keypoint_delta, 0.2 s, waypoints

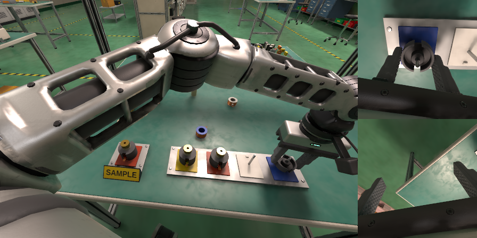R 469 120 -60, -1 100 0, -82 -1 58, 110. L 291 358 201, 0 100 0, -95 0 30, 48. Base. Head 24 45. Camera 401, 0 70 71, 100 0 0

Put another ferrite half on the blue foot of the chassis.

R500500500 L499506501504499499496499501 B500500500 E499500
